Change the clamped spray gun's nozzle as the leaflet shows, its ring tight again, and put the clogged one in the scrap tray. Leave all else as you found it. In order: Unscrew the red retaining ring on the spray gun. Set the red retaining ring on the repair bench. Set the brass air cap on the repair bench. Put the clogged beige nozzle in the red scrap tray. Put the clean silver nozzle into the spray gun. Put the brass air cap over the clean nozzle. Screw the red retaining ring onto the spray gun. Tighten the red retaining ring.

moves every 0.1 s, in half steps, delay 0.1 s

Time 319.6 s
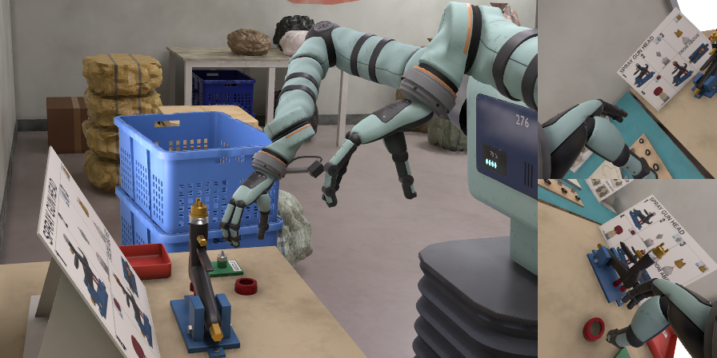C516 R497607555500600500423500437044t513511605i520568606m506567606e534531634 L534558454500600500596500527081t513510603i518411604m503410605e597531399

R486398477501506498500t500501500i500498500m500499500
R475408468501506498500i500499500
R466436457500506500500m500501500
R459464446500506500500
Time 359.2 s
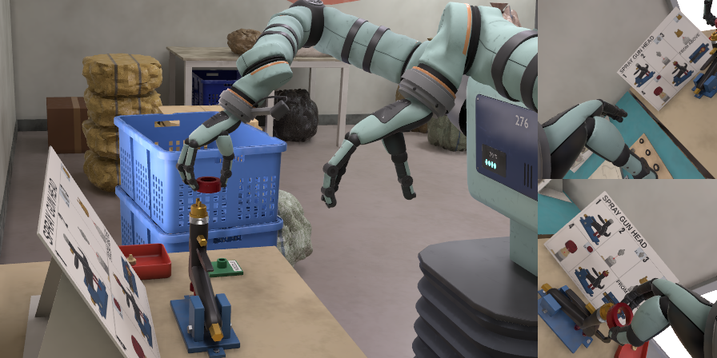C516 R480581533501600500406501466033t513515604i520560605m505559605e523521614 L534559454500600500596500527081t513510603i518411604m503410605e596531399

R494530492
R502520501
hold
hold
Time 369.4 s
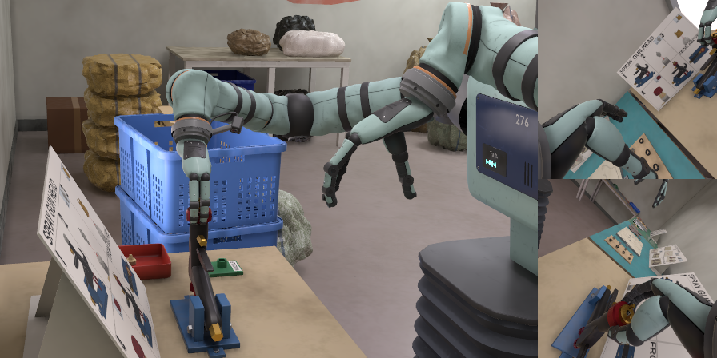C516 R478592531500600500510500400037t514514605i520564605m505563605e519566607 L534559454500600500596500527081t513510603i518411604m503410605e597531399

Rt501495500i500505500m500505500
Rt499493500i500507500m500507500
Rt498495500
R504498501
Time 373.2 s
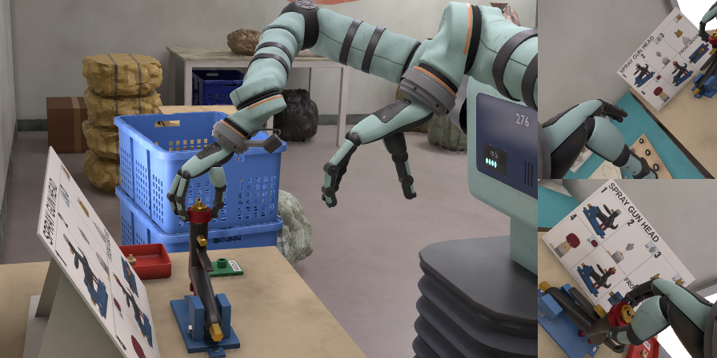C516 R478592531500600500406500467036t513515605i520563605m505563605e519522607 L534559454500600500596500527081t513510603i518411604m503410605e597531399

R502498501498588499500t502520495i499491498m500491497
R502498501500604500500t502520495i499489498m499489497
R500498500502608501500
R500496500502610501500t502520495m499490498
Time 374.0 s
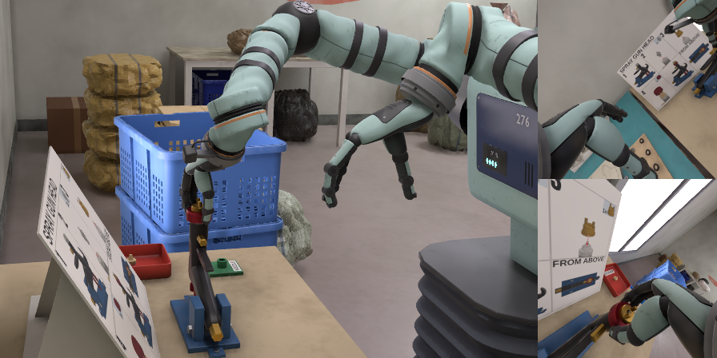C516 R478592531500600499458501591033t512516604i521562605m505562605e515521576 L534559453500600500596500527081t513510603i518411604m503410605e597530399

R502498501500608500500
R502498501500606500500
R503498503500606500500e500550460
R503498503500606500500
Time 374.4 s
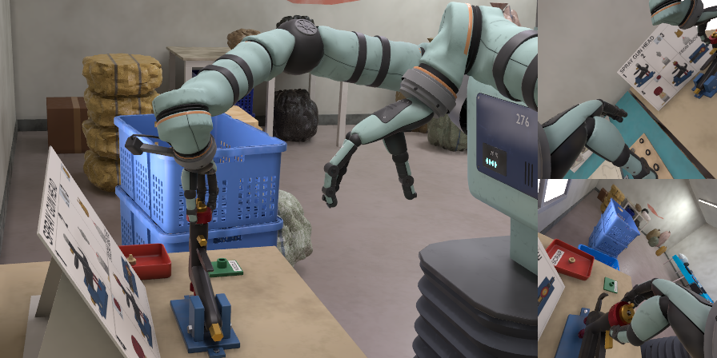C516 R478592531500600500539500592033t513517604i521562605m505562605e516528563 L534559454500600500596500527081t513510603i518411604m503410605e597530399

R503498503499604502500
R503498503499604502500
R503498503500606500500
R505500504500606500500
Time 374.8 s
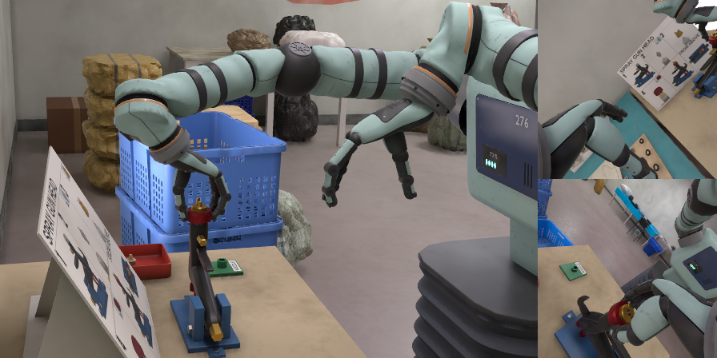C516 R478592531500600500594500534033t513517604i521562605m505562605e515537561 L534558454500600500596500527081t513510603i518411604m503410605e597531399

R506500502500604500500
R504500501500606500500e492560607
R503500503499608502500
R503498503497608503500
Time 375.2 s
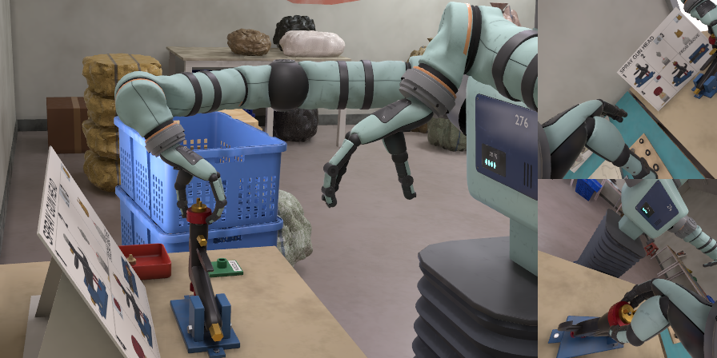C516 R478593531500600501585501447033t513516604i521562605m505561605e512550586 L534559454500600500596500527081t513510603i518411604m503410605e597531399

R503498503499608502500
R502498501497606500500
R502498501496600502500t503516497i498493499m501493498e531562564
R503498500497564503500t501505499i499498499m500498499
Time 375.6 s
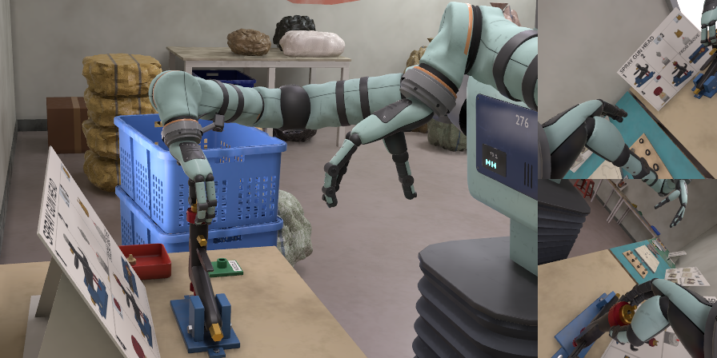C516 R478593531501600501529501404033t513516604i521562605m505562605e516561602 L534559454500600500596500527081t513510603i518411604m503410605e597531399

R503498500499516502500t500499500i500501500m500501500
R503498500500458500500t500499500
R503498500500414500500t500498500i500501500m500501500
R503498500500396500500t500497500i500502500m500502500
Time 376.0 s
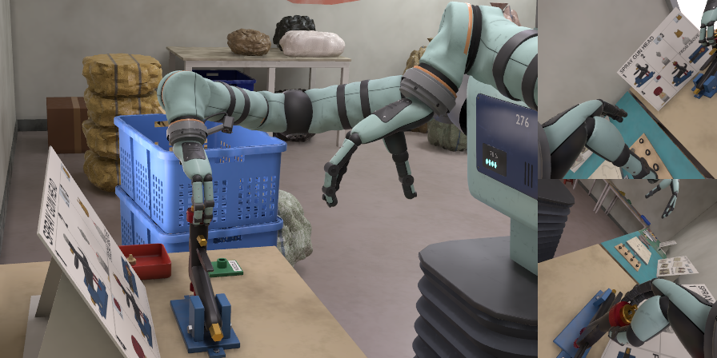C516 R478593531501600501533500406036t513515604i521564605m505564605e518564604 L534558454500600500596500527081t513510603i518411604m503410605e597531399

R503496500500390503500t499494500i500506500m500505500
R503496500500390503500t500493500i500507500m500508500
R504494501502392501500t500495500m501506500
R504494501502392501500
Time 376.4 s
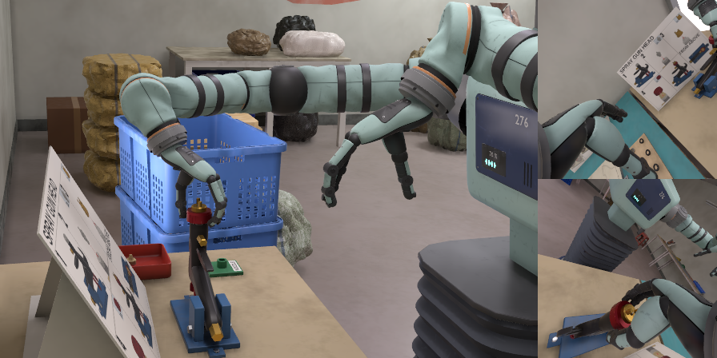C516 R478593531500600499592500461048t513509604i521569605m505569605e512550586 L534559454500600500596500527081t513510603i518411604m503410605e597531399

R503494500502392501500
R503492500503392503500
R503494503503390503500
R505496504502390501500
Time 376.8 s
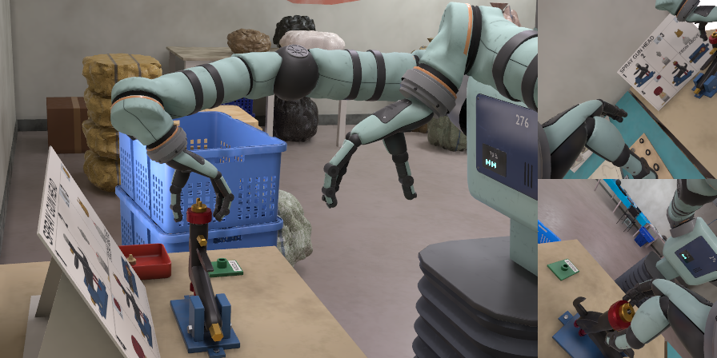C516 R478592530500600499591501541051t513507604i520571605m506571605e514539563 L534559453500600500596500527081t513510603i518411604m503410605e597531399

R506498505502390501500
R505498507503390503500e500464518
R503498505502392501500
R500496503500392500500
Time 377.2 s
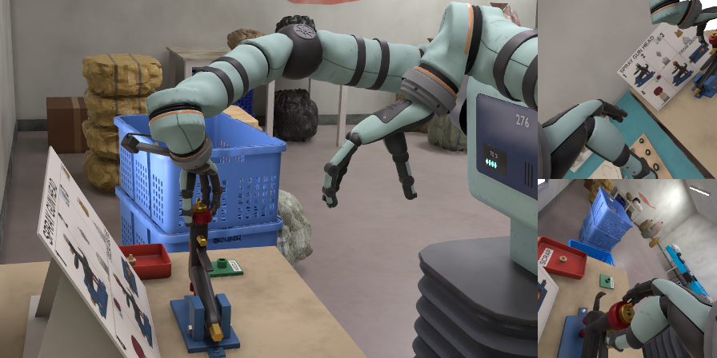C516 R478592531500600500530500595051t513507604i520571605m506571605e516530562 L534559453500600500596500527081t513510603i518411604m503410605e597531399

R502498501500394500500
R503498503500394500500
R503496503500394500500e499478565
R503496503499394502500
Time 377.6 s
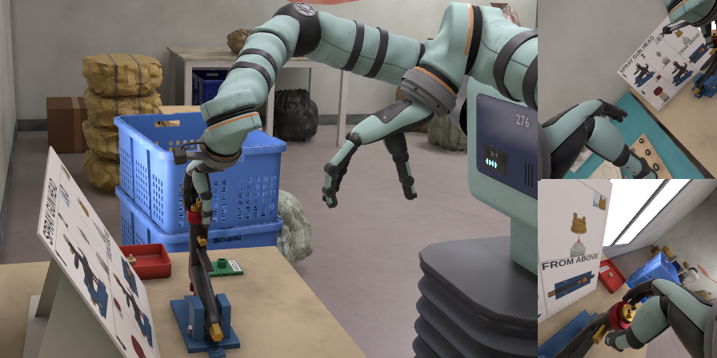C516 R478593531500600500450500586051t513507604i520571605m506571605e515522573 L534559453500600500596500527081t513510603i518411604m503410605e597531399

R502498504498394499500t500504500i500497500m500497500
R500496503498394499500t500506500i500495500m500495500
R502498501498394499500i500495500m500495500
R503498503498398499500t500505500i500495500m500495500
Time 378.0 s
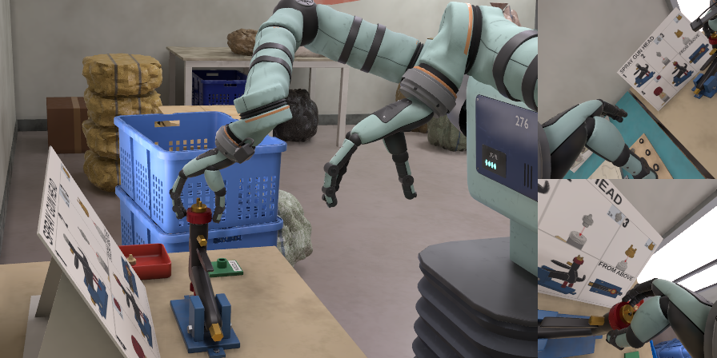C516 R478593530500600501402500521044t513511604i520568605m506568605e516519590 L534558454500600500596500527081t513510603i518411604m503410605e597531399

R502496504497410500500t500504500i500495500m500495500
R499496504497444500500t500504500i500495500m500495500
Rt500504500i500495500m500499500
Rt500499500i499500500m500499500
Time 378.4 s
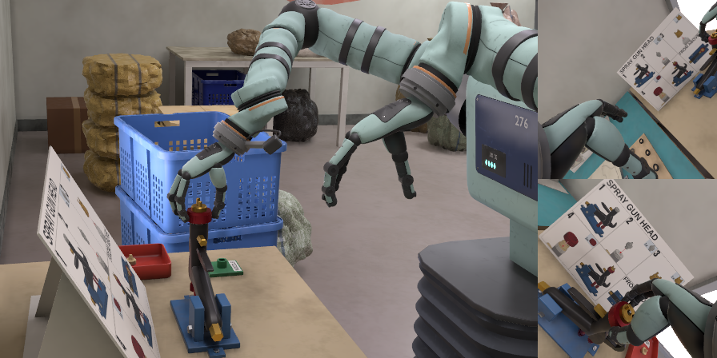C516 R478592531500600500405500467036t513515604i521563605m505564606e519521606 L534558454500600500596500527081t513510603i518411604m503410605e597531399

Rt500507499i499497500m500496499
R502498501500508500500t501516497i499493499m500492498
R502498501500544500500t502525493i499488497m499488496
R502498501500582500500t502527492i499487497m499487496
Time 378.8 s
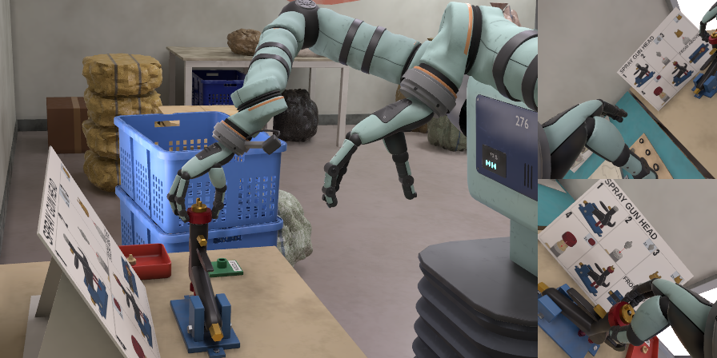C516 R478592531500600500403500474034t513516604i520562605m506563605e519521606 L534558454500600500596500527081t513510603i518411604m503410605e597531399

R502498501500598500500t503528491i498486496m499486495
R500498500500602500500t503531489i498484496m500485495
R502498501502604501500t504534486i497482495m500483494
R503498503502604501500t504536485
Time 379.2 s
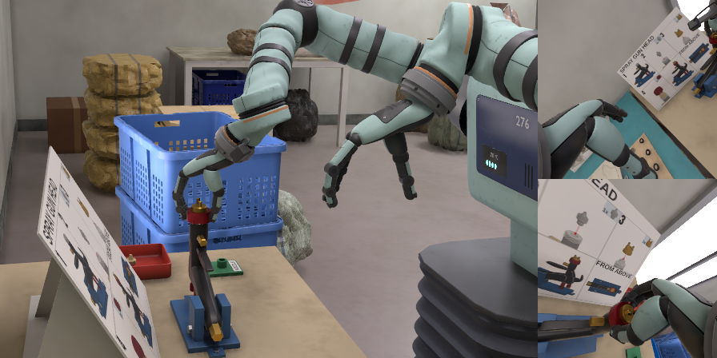C516 R478593531501600499411501546032t512517604i521561605m505562605e516519590 L534559453500600500596500527081t513510603i518411604m503410605e597531399

R502498501500602500500
R500498503500602500500
R502498504502602501500e498534435
R503498503502600501500
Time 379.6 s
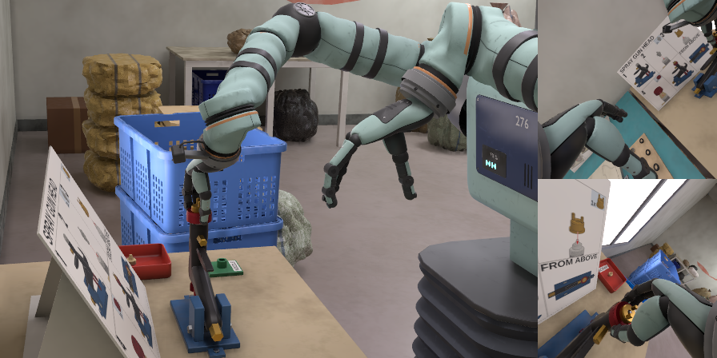C516 R478593531500600499470501595032t512518604i520562605m505562605e515522573 L534559453500600500596500528081t513510603i518411604m503410605e597531399

R503498503500600500500
R505498504500600500500
R505498504500600500500
R505498504500600500500
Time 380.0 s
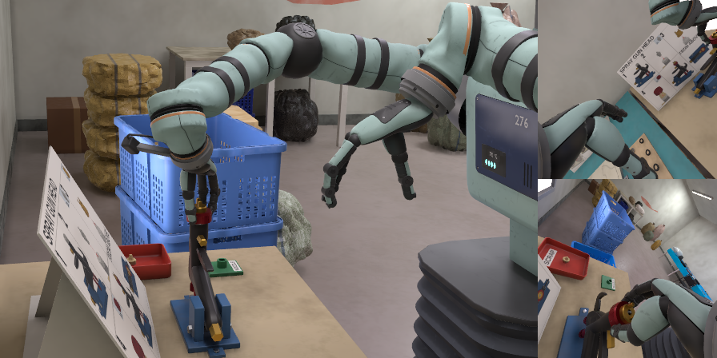C516 R478593531500600500546500589032t512518604i520562605m505562605e516529562 L534559453500600500596500527081t513510603i518411604m503410605e597531399

R505498504499600502500
R506498502499598502500
R506498502500598500500
R506500502500600500500e483542565
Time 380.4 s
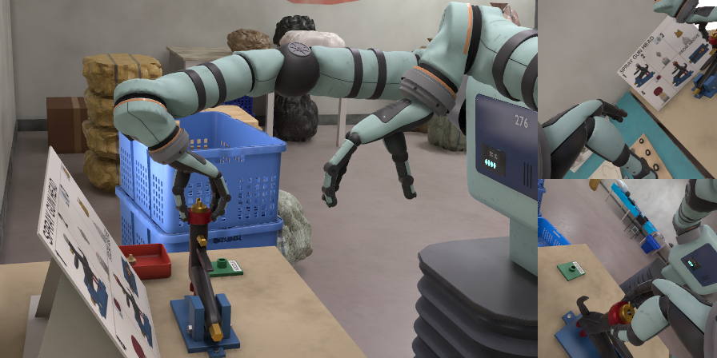C516 R478593531500600500595500531032t513518604i520562605m505562605e515537562 L534558454500600500596500527081t513510603i518411604m503410605e597531399

R506500502500600500500
R506500502499598502500
R504498501499580502500
R504498501497562500500
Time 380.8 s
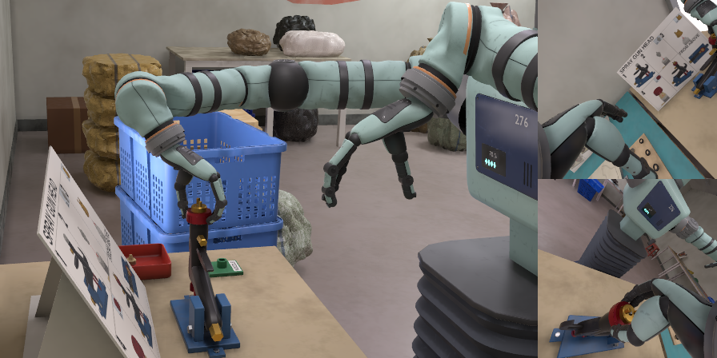C516 R478593531500600501591501459032t512518604i520561605m505562605e512547580 L534559454500600500596500527081t513510603i518411604m503410605e597531399

R504498498497554500500t506535486
R503498497499548502500
R501496498499530502500t509535485
hold
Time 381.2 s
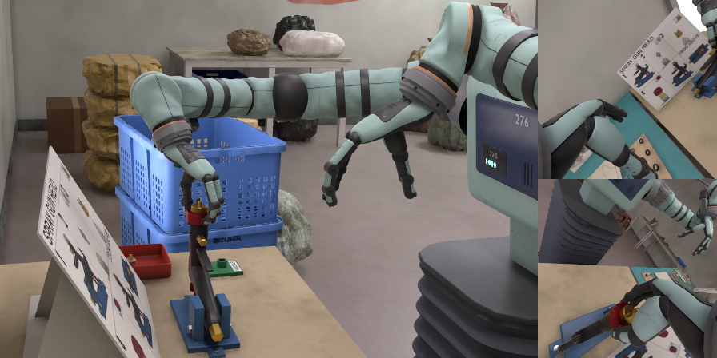C516 R478593531500600501570500428031t508518604i521561605m506563605e513554593 L534558454500600500596500527081t513510603i518411604m503410605e597531399

hold
Rt511535485m499482493
R501498498499504502500
R501498498499516502500
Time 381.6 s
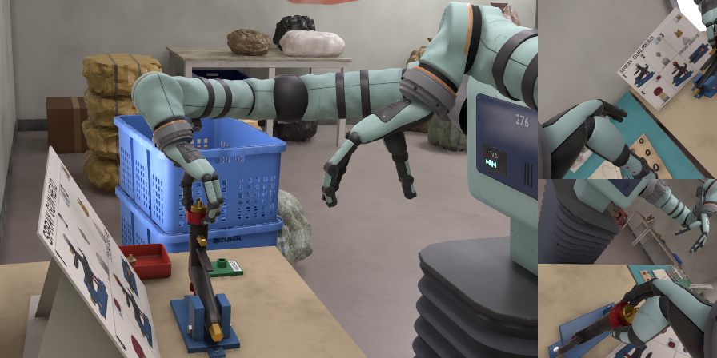C516 R478593531501600500568500427031t509518604i521561605m506563605e514555594 L534558454500600500596500527081t513510603i518411604m503410605e597531399

R501498498502528501500
R501498498502532501500t512536485
R501496498499532502500e510526519
R501496498499520502500
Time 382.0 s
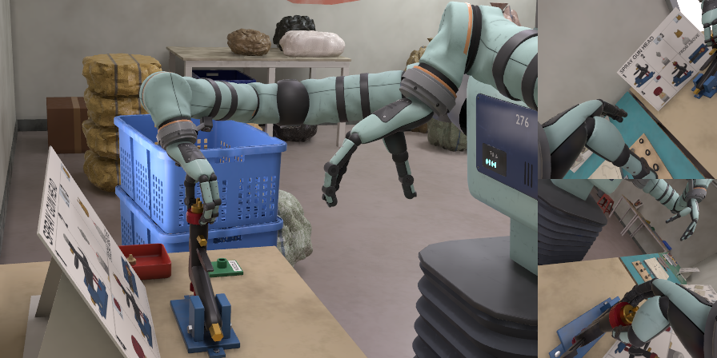C516 R478593531501600500553500415031t509518604i521561605m506562605e515558598 L534558454500600500596500527081t513510603i518411604m503410605e597531399

hold
R500498497500486503500
R500498497502470501500t515536485i496482495
R501498498500478500500
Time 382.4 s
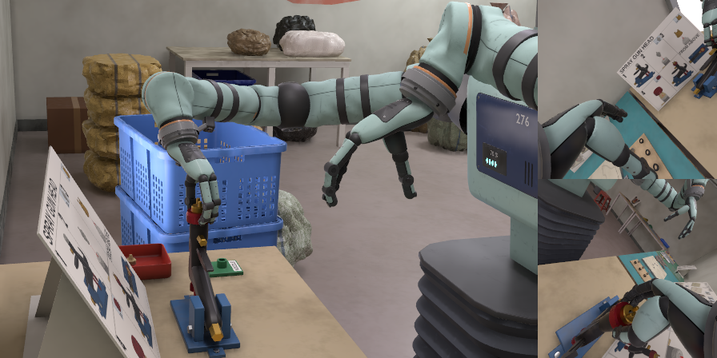C516 R478593531500600500555500417031t510518604i521561605m506562605e515560599 L534558454500600500596500527081t513510603i518411604m503410605e597531399

hold
R503496500
hold
Rt508528491i497486496m499487496
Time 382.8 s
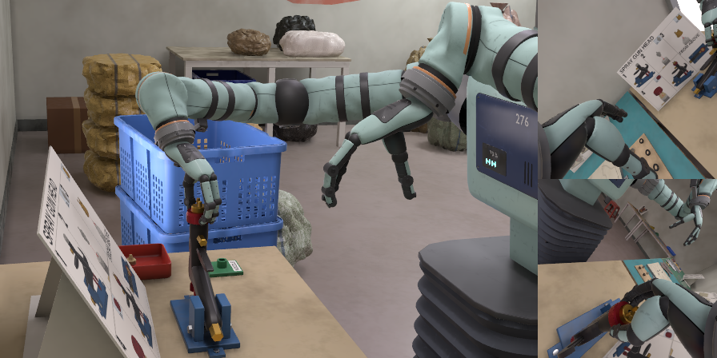C516 R478593531501600500561500421032t512517604i521561605m505562605e514557596 L534559454500600500596500527081t513510603i518411604m503410605e597531399

R503498500502500501500t503510498i499495499m500496499
Rt500499500i500501500m500501500
Rt500499500i500501500
R503496500t501499500i500502500m500502500
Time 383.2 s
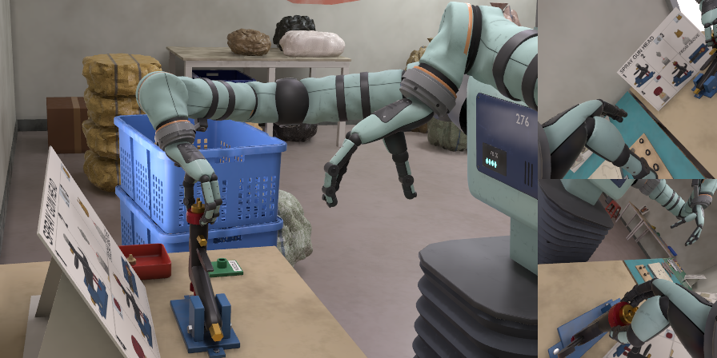C516 R478593531500600501561501421035t512515604i521562605m505563605e514557596 L534558454500600500596500527081t513510603i518411604m503410605e597530399

R502496501t501499500i500502500m500502500
R502494501t501495499i500506500m500506500
R503484500499498502500t501489499i499510500m500511500
R504472501t501488500i499513500m500513500
R503456503500500500500t500492500i499508500m500508500
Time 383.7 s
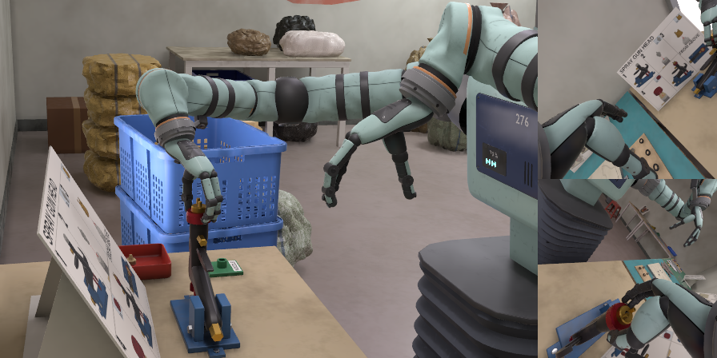C516 R478591531500600500562500421050t513508604i521570605m505571605e514557596 L534559454500600500596500527081t513510603i518411604m503410605e597530399

R504442501m500502500
R520428501
R540420500m500499500
R558428500t500500501
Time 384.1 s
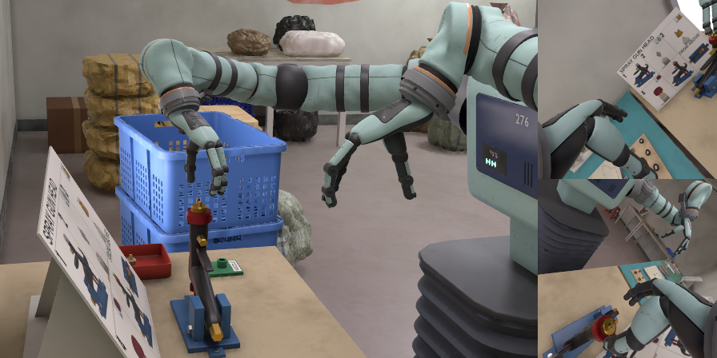C516 R481577531499600500561501421061t513503604i520576605m505576605e514551597 L534559454500600500596500527081t513510603i518411604m503410605e597530399

R567442500
R561458500
R547470501
R527484502
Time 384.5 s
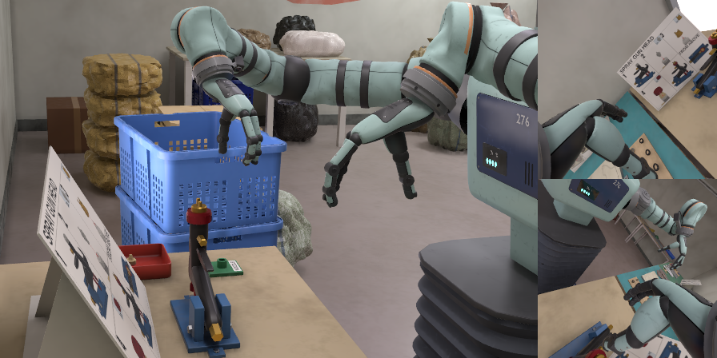C516 R494566530499600501561501421061t512502605i520576605m505576605e515548603 L534558454500600500596500527081t513510603i518411604m503410605e597530399

R510494501
hold
hold
hold
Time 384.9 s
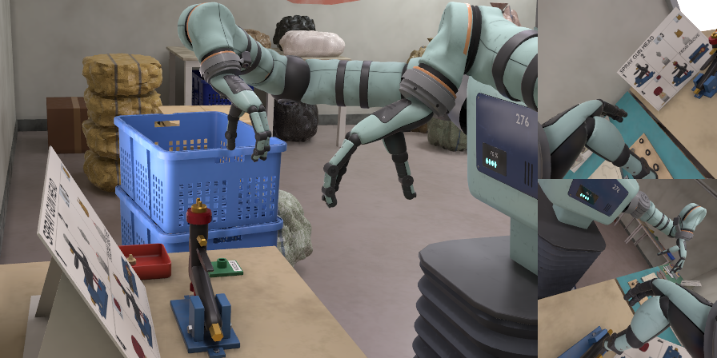C516 R496565530500600500561501421061t512503605i520576605m505576605e515548604 L534559454500600500596500527081t513510603i518411604m503410605e597531399

hold
hold
hold
hold
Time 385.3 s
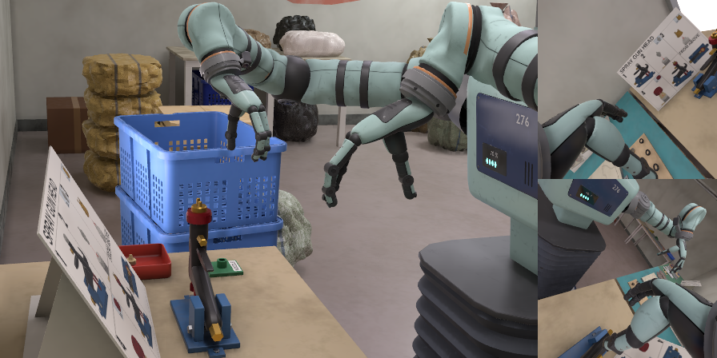C516 R496565530500600500561500421061t512503605i520576605m505576605e515548604 L534558454500600500596500527081t513510603i518411604m503410605e597530399

hold
hold
hold
hold
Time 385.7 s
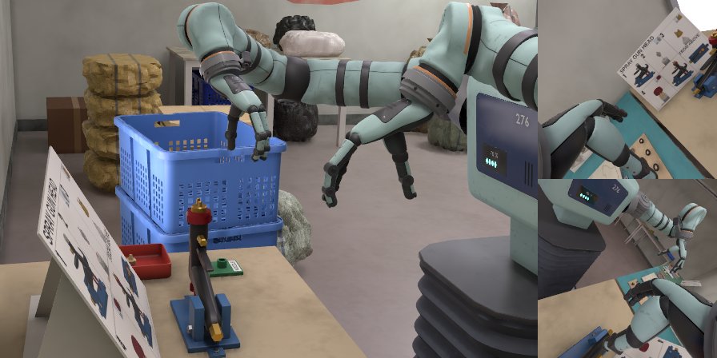C516 R496565530500600500561500421061t512503605i520576605m505576605e515548604 L534559454500600500596500527081t513510603i518411604m503410605e597531399

done
